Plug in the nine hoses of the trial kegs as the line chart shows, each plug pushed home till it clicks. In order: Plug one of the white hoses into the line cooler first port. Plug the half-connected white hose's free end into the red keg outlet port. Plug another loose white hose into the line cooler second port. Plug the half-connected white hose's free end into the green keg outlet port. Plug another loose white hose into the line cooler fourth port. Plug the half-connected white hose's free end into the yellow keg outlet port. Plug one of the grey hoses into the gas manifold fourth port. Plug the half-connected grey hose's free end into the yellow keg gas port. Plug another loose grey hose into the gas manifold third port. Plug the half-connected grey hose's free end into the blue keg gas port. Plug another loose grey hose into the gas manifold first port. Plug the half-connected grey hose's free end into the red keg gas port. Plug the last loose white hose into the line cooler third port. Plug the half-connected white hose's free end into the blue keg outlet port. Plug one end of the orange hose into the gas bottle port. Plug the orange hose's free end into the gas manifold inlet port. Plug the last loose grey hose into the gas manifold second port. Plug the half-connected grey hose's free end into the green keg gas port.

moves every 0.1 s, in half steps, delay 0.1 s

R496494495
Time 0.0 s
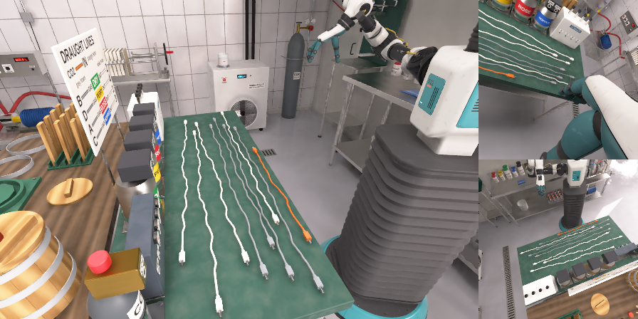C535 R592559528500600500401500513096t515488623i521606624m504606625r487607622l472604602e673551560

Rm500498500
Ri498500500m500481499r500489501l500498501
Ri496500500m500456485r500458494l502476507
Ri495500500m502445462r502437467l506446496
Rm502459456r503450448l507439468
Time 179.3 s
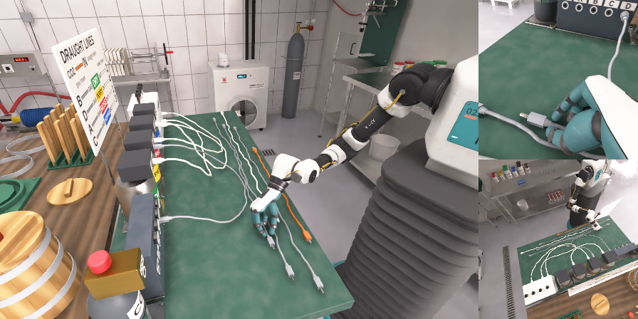C535 R521658379514585449404500473000t516535624i516556625m506543574r490540566l479539559e604628455

R504500492t499496501i499506501m500501500r500501500
R505498488t499490501i498511501m500500501r500500502l500500502
R505498484t499490501i498511501
R505498482i499507501m500500501r500500501
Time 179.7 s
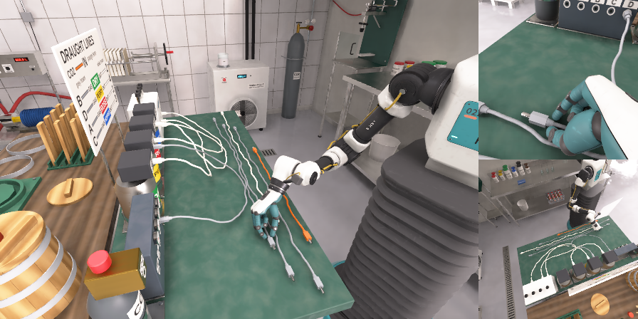C535 R521659377514585449404500473007t515531624i515561625m506544574r490540566l479539559e605629453

R506498481
R505498484
R505498488
R502498493t501500501
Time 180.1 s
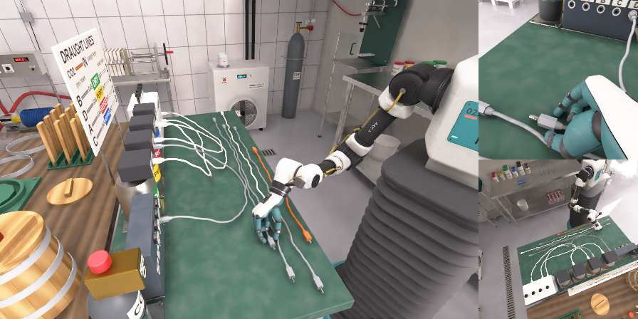C535 R522659374514585449404500473013t514527624i515566626m506544574r490540566l479539560e606631448

hold
hold
Rt500506500i500494500
hold
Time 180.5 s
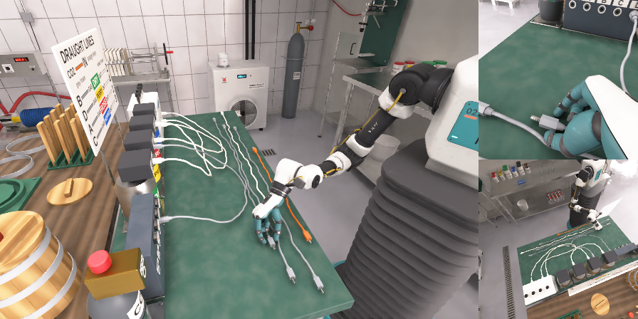C535 R522659373514585449404500473013t515527625i515566626m506544574r490540566l479539560e606632447

Rt500507500i501494500
Rt500501499
Rt501514495i502486495m500500499r500500499l500500499
Rt503526489i505474488m500500497r500500497l501500497
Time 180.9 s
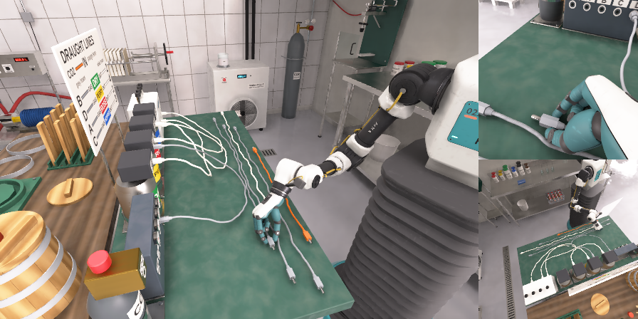C535 R522659373514585449404500473007t515531625i516562626m506544574r490540566l479539560e607632447

Rt503527489i505474488
Rt501518494i503483493m500500497r500500497l501501497
Rt501516495i503485495m500500497r500500497l501500497
Rm500500497r500500497
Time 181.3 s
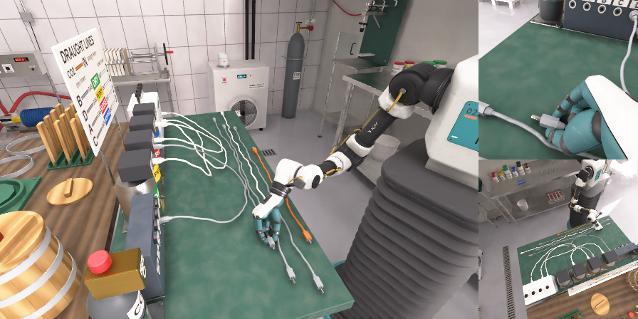C535 R522659373514585449404500473005t515533624i516560625m506544571r490540563l479540556e607632447

Rm500500497r500500497l500500498
hold
R501496497i502484494m500500497r500501497l500500498
R501488497
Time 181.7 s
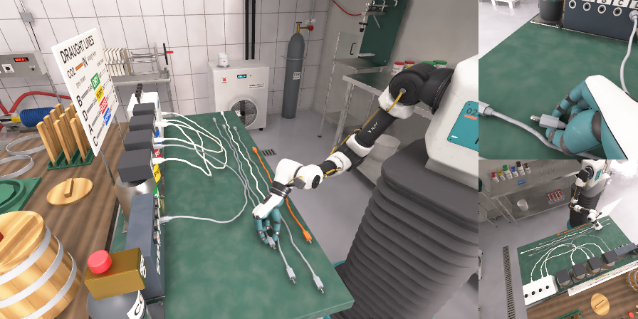C535 R522659373514585449404500473005t515533624i517560626m506544568r491540560l479540554e607632447

R502478499t502516495m500500497l500501498
R500464500502502499500m500500497r499501498
R498452501502504499500
R492450502500512500500
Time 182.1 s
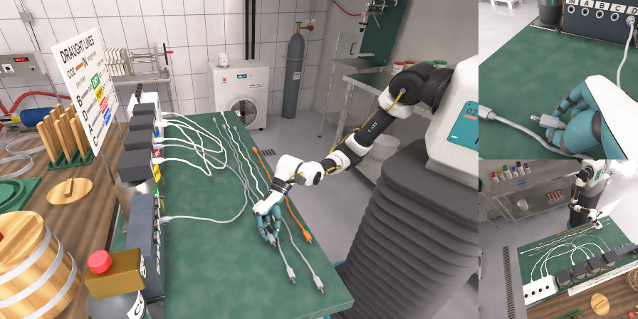C535 R522654373514585449403500474005t515533624i517560626m507544564r490541557l479540552e605631448

R487456506500518500500t503516495m500501499r500502499l500501499
R482466508500526500500
R476474510501532502500
R476480510501534502500t502518494i502483493
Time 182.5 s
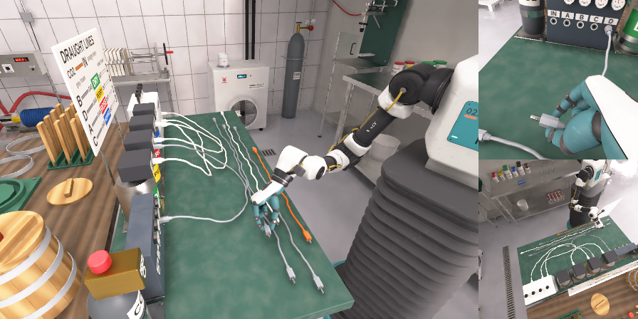C535 R518647375506585447401500489005t516533624i517560626m507545563r490543556l478541551e603631447

R474482511500536500500
R472482511500538500500t502521492i503480492
R472484511500538500500t502516495i502485495
R474484511502538499500t502518494i502483494
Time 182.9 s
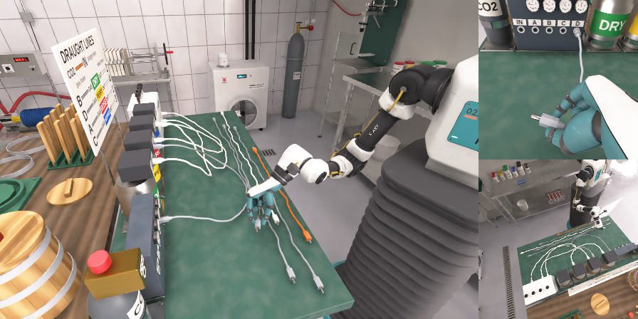C535 R512643378492585447401500515005t516533624i517560625m507545563r490543556l478541551e604633440

R474484511503538501500t502521493i503479492
R472482511501538502500t502517494i503482493
R474484511500538500500t502521493i503479492
R472482511502538499500t502519493i503481492
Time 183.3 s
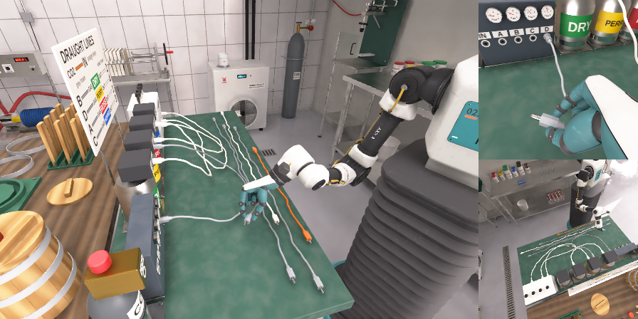C535 R505640380478585451409500541005t516533624i516560625m507545563r490543556l478541551e603635429

R472482511503538501500t502521493i504479492
R473482509501538502500t502515495i503484494
R473482509500538500500
R474482511500536500500
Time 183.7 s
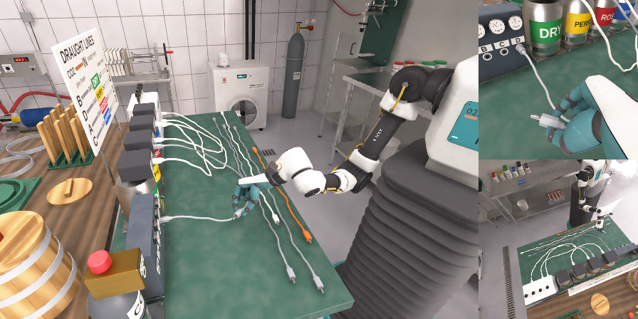C535 R499637383466585459424500565005t516533624i517560625m507545563r490543556l478541551e600634419

R476484510500532500500
R483488506500524500500
R490490503502516499500
hold
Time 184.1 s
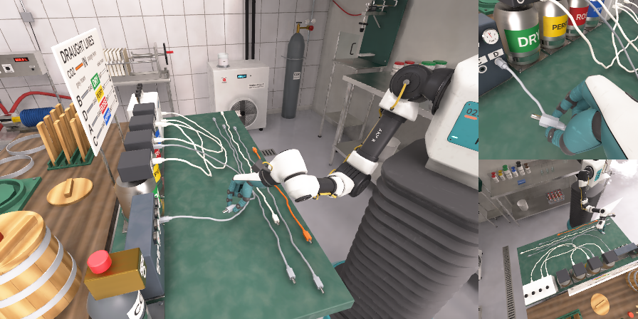C535 R493635385458585467438500579005t516533624i516560625m507545563r490543556l478541551e595631412

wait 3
R502496499
hold
R503496501
hold
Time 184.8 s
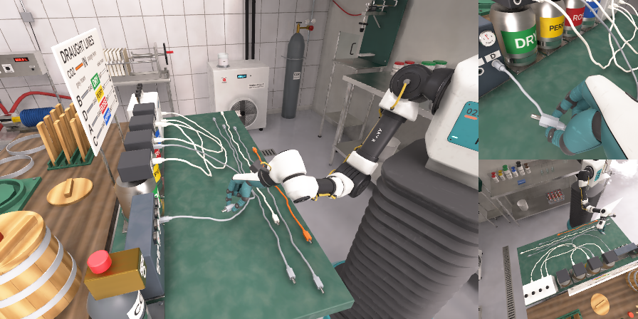C535 R493635385458585469440500580005t516533624i516560625m507545563r490543556l478541551e594631410

hold
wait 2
B502500500
B509500501
R501496497500502500500 B520500502
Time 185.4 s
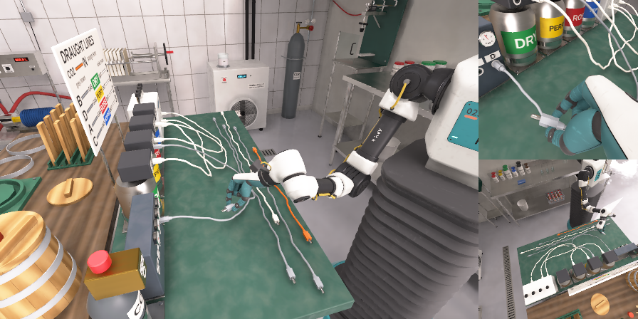C535 R493635385458585468440500580005t516533624i516560625m507545563r490543556l478541551e593631411

B531500503
B537500504
B537500504
B532500503
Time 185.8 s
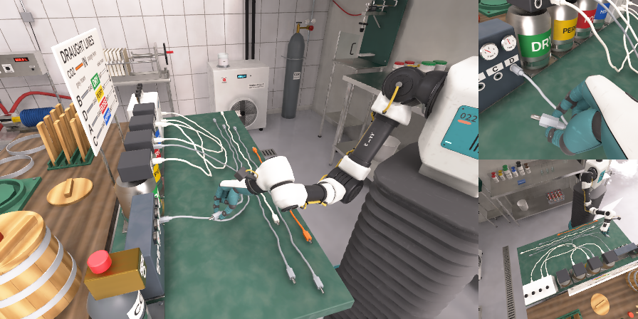C535 R482635376458585468440500580005t516533624i516560625m507545563r490543556l478541551e584631403

B523500502
hold
hold
hold
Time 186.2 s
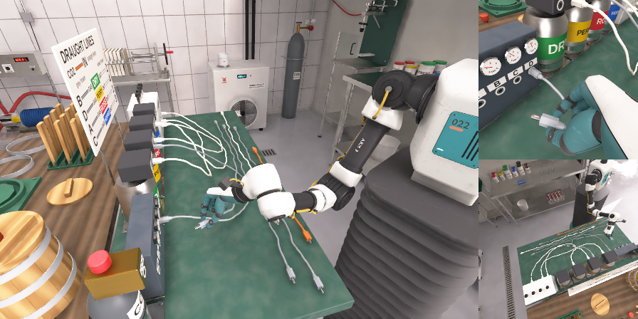C535 R475635370459585468439500580005t516533624i516560625m507545563r490543556l478541551e576631397

hold
hold
hold
hold
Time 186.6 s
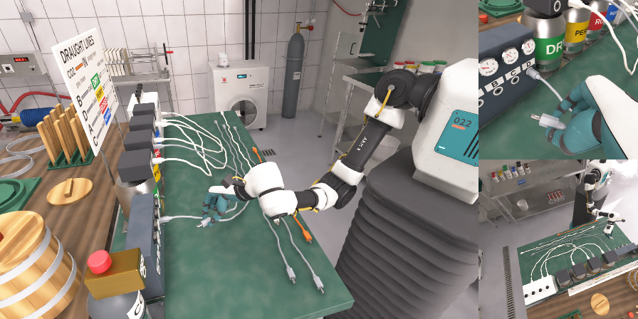C535 R476635371458585468439500579005t516533624i516560625m507545563r490543556l478541551e576631397

hold
hold
hold
hold
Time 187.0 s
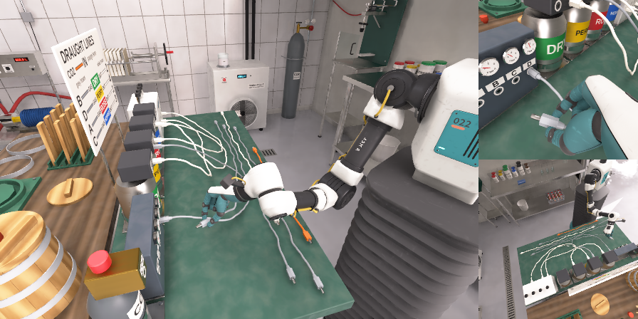C535 R476635370458585468439500580005t516533624i516560625m507545563r490543556l478541551e576631397

hold
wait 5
R498494501500504500500
R492492502500512500500
R485488505500522500500
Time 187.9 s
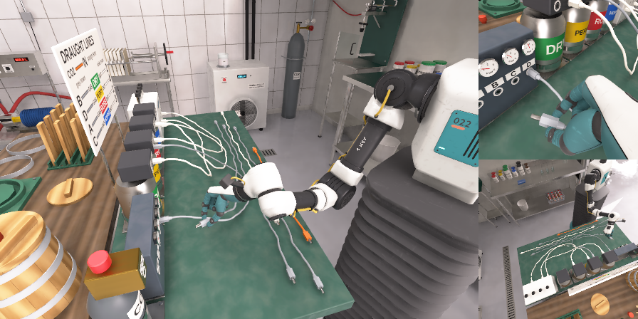C535 R475634371458585469441500581005t516533624i516560625m507545563r490543556l478541551e576631397

R480486509501530502500
R473486509501532502500
R471490507500532500500
R468498506500530500500
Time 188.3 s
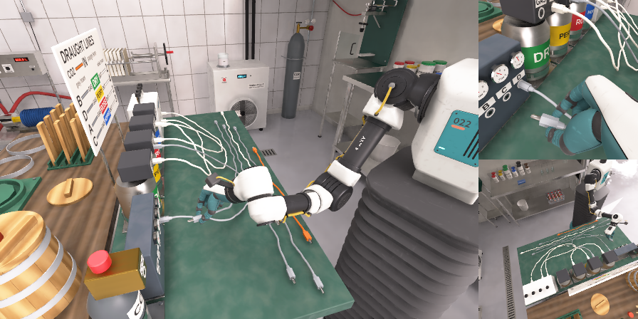C535 R470633373452585478459500591005t516533624i516560625m507545563r490543556l478541551e570627392

R470508504500524500500
R470520499501516502500
R472524497501510502500
R478522497500506500500
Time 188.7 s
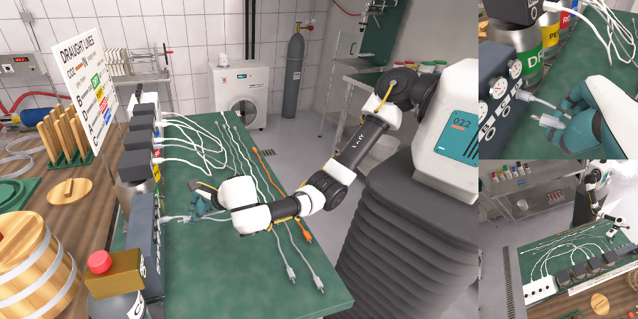C535 R463636373449585486473500596005t516533624i516560625m507545563r490543556l478541551e564622387

R487514498t502518494i503483493
R496506499t502516495i502484494
hold
hold
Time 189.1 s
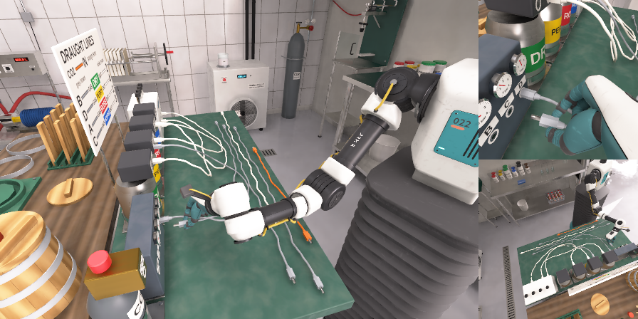C535 R460639373449585487475500597005t515533624i516560625m507545563r490543556l478541551e562621386

hold
hold
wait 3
R495500497499502498500
R486502494501502496500
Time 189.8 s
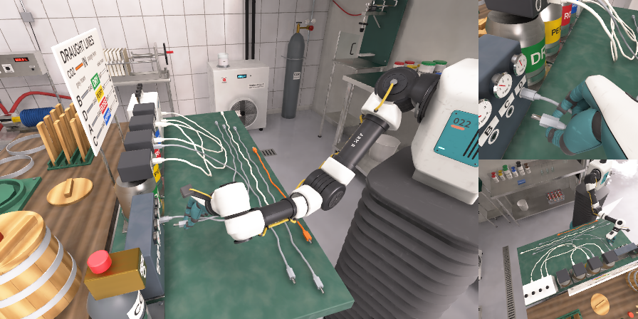C535 R460639373449585487475500597005t515533624i516560625m507545563r490543556l478541551e562621386

R472506492502504493500
R465508490502504493500
R466504492502502493500
R474498492t502520493i503481493
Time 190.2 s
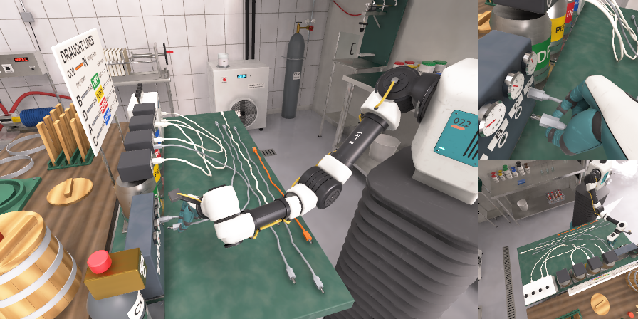C535 R454641372452587489477500597005t515533624i516560625m507545563r490543556l478541551e556615383

R481494494500500500500t502519493i503482493
R486494494t502517494i503484494
R486494496500502500500
R487494494500506500500t503516495
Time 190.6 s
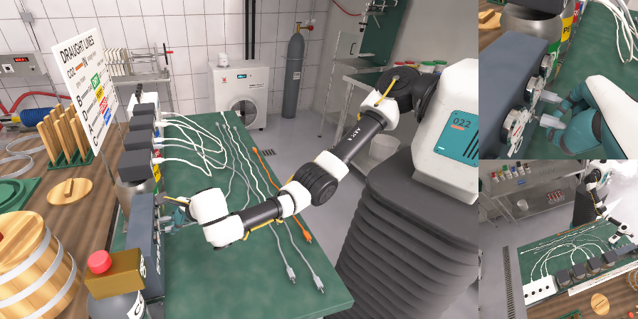C535 R449642370454588489477500597005t515533624i516560625m507545562r490543556l478541551e552610381

R487496494499508503500t503518494i503481493
R487496492499508503500t505521492i504478491
R485496492500508500500t505524490i504475489
R482492491500506500500t507527489i504471487
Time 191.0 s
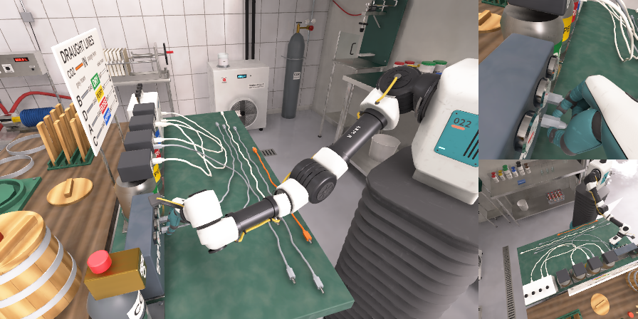C535 R447642370453588492483500598005t513534624i517561626m507545563r490543556l478541551e549605378

R480492492499506503500t509530487i502468484
R480494490499504503500t511532484i505465481
Rt513533485i507466482
hold
